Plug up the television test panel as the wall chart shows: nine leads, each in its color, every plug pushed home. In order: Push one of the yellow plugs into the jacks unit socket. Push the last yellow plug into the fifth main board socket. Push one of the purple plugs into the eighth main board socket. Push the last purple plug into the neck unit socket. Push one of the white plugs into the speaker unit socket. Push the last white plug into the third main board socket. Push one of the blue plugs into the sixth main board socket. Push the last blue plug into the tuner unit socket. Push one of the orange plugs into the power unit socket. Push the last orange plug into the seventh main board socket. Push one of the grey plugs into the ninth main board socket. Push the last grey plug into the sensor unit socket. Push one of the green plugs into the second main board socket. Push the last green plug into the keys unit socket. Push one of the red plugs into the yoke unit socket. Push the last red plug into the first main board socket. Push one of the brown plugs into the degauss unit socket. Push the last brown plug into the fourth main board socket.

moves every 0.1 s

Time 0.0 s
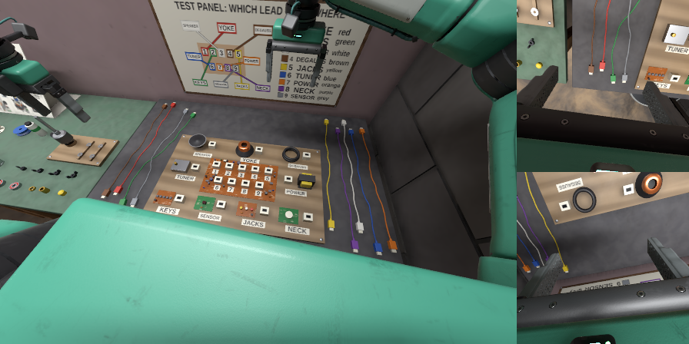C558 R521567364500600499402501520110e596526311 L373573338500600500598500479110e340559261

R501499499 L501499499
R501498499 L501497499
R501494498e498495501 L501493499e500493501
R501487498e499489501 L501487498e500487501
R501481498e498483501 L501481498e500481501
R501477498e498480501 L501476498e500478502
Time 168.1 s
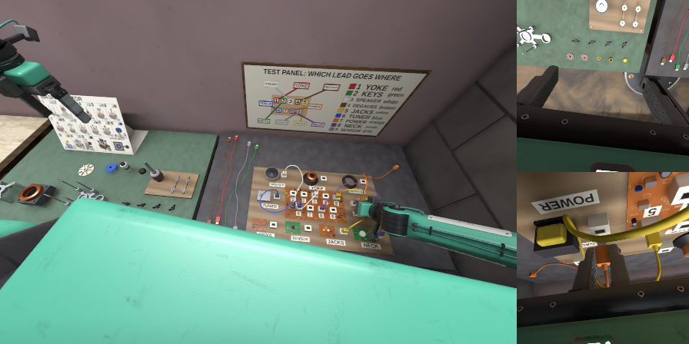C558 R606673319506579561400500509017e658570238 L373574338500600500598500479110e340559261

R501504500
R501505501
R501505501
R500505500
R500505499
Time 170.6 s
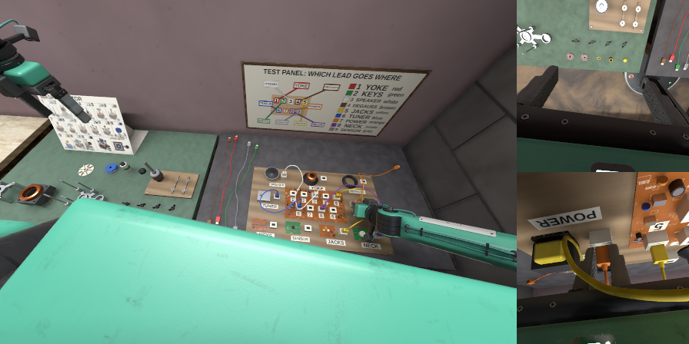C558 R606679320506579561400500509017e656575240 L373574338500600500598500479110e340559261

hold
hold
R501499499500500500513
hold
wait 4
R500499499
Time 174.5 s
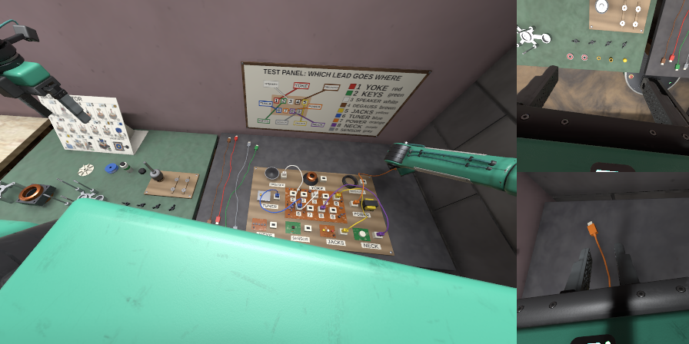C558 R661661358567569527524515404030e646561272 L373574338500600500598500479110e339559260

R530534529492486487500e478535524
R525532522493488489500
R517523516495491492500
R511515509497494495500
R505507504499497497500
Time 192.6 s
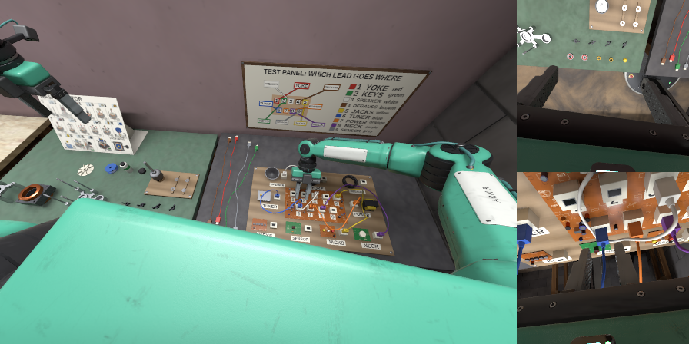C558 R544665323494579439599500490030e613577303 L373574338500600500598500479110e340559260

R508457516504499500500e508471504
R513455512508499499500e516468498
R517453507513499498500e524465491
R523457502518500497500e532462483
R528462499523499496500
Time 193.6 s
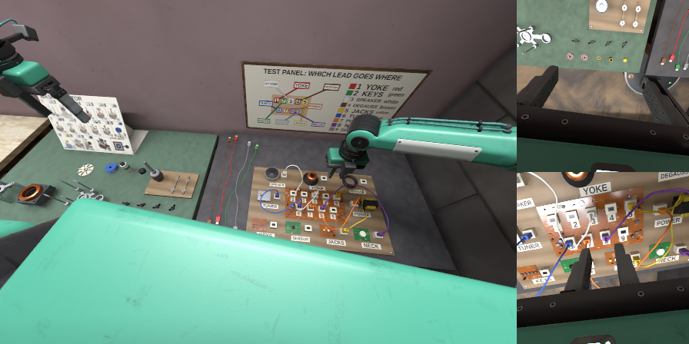C558 R570633327505600504600495492030e643550278 L373574338500600500598500479110e340559261

R537488497529499495500
R536488497529499496500e526501448 Le500498501
R535488497529499496500
R532488497527499495500
R527489497524499496500
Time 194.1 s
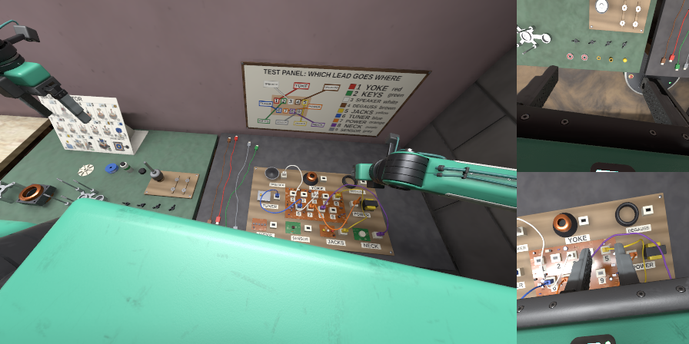C558 R588627326512585552599492491030e657552250 L373574338500600500598500479110e340559261

R521490498519499497500
R516493499513499497500
R509496499508499498500
R504498499
hold
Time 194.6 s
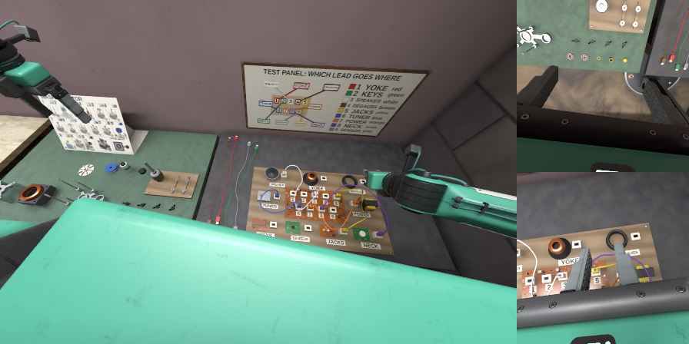C558 R595624326514571569599491490030e660555237 L373574338500600500598500479110e340559261

hold
hold
Re499511497
Re500517493
Re500517492
Re499515494
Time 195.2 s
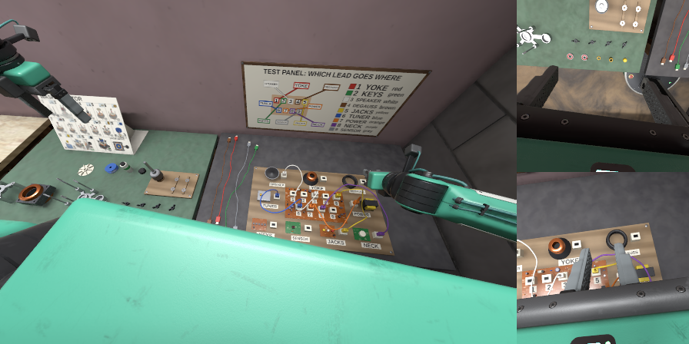C558 R595624326514571569599491490030e660561234 L373574338500600500598500479110e340559261

Re498517494
Re499516493
Re498517493
Re498517493
Re498517493
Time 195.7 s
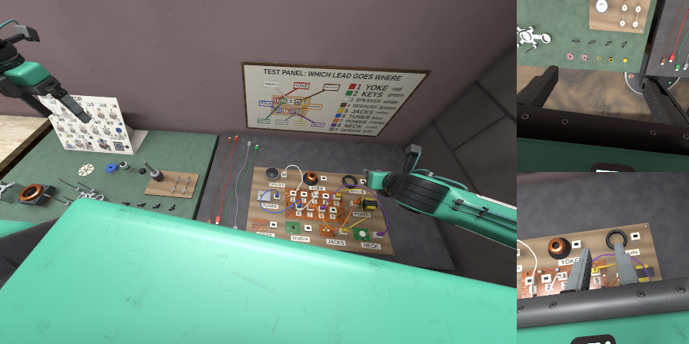C558 R595624326514571569599491490030e659568231 L373574338500600500598500479110e340559261

Re497516495
Re497517494
Re496518494
Re495519494
Re495520493
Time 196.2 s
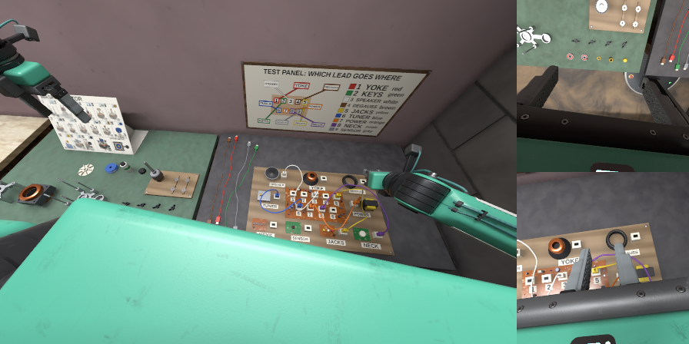C558 R595624326513571569599491490030e658577227 L373574338500600500598500479110e340559261

Re494520494
Re493522493
Re491525493
Re489527493
Re488528493
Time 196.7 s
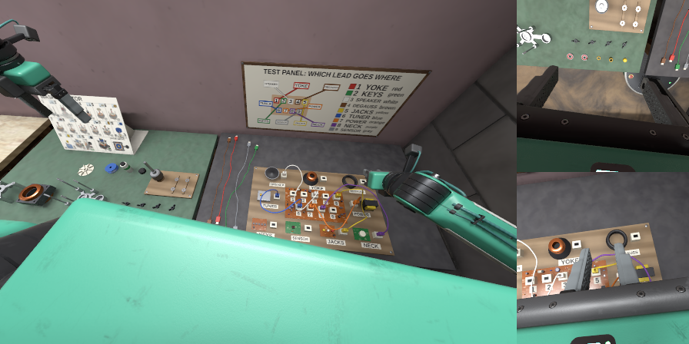C558 R595624326513571569599491490030e654589223 L373574338500600500598500479110e340559261

Re486530492
Re483533492
Re481535491
Re477538493
Re474539494
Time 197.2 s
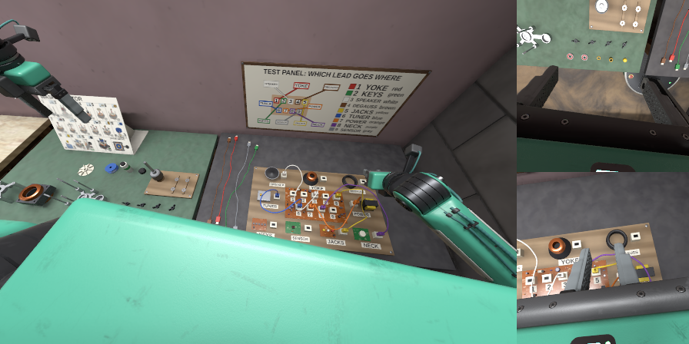C558 R595624326513571569599491490030e645606218 L373574338500600500598500479110e340559261

R500500499500500499500e470540494
Re466540495
Re463540496
Re460539498
Re457538500
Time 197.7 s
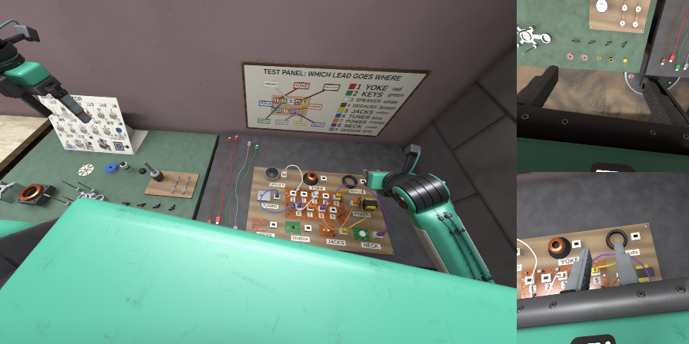C558 R595624326514571569599491490030e627626215 L373574338500600500598500479110e340559261

Re462530502
R500500498
R501500498
hold
hold
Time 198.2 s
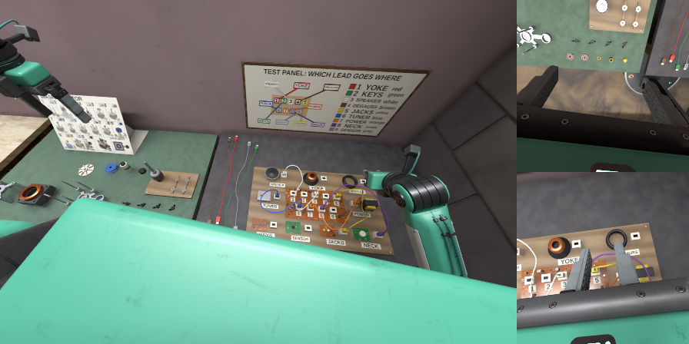C558 R595624326514571569599490490030e618634215 L373574338500600500598500479110e340559261

hold
B500497496
B498486484
B496471467
R506501497500500501500 B493457451
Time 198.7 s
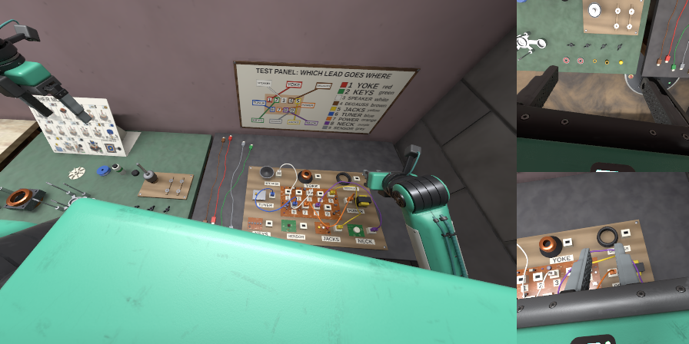C558 R596623326515571569599489490030e622633214 L374575338501600500598499479110e343559260

B491448440
B490443435
B490446438
B492454447
B494467461
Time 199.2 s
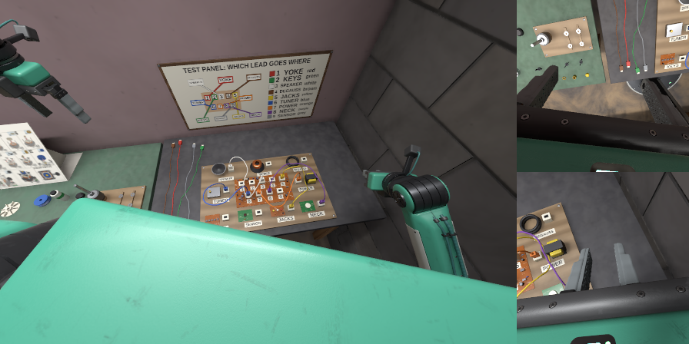C558 R594624326513571569599491490030e617634214 L373573338500600500598500480110e339559262

B497483479
hold
hold
hold
hold
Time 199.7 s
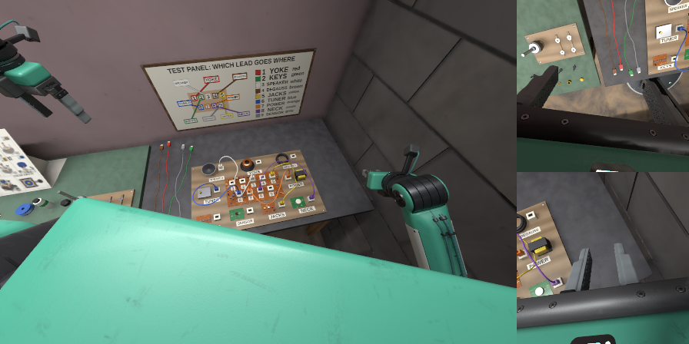C558 R595624326514571569599490490030e619634215 L373575338501600500598499479110e341559261

hold
hold
hold
hold
R500500499 L500501499
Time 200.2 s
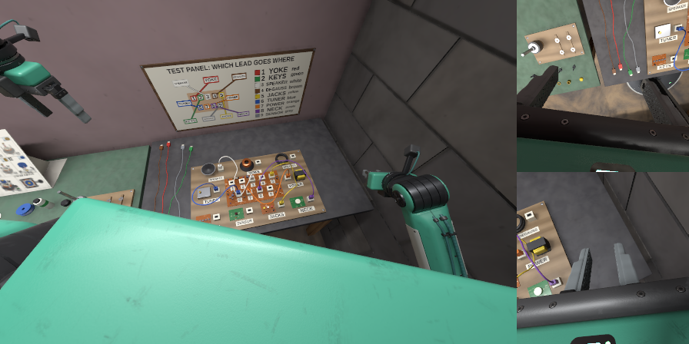C558 R595624326514571569599490490030e618634215 L373574338500600500598500479110e340559261

R501506499e500506500 L501505498e500506501
R502514498e500514501 L502512498e500513501
R501518498e500520502 L501516498e500518501
R501515499e500517502 L501514499e500515501
Re500509502 L501507499e500508501
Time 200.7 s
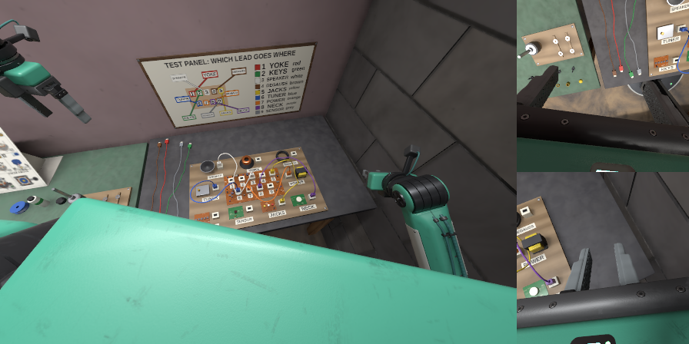C558 R595624326514571569599490490030e618634215 L373574338500600500598500479110e340559261

hold
hold
R501501498
hold
hold
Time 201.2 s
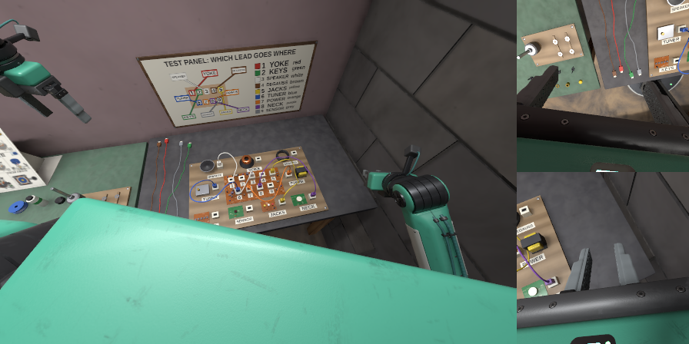C558 R595624326514571569599490490030e618634215 L373574338500600500598500479110e340559261

hold
L502500499
L503502499499500500500
L504504498499500499500
L505505498499500499500
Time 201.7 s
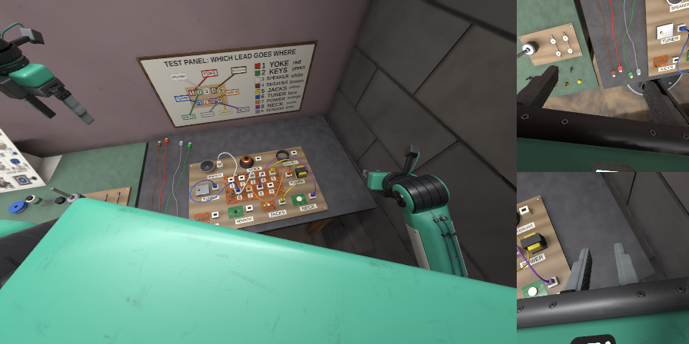C558 R595624326514571569599490490030e618634215 L374576338501600499598499479110e340559261

L507506498498500499500e501502504
L509507498497500499500e501504505
L510509498497499498500e501502505
L510511498497499498500e501501504
L511513497496500498500e501504504
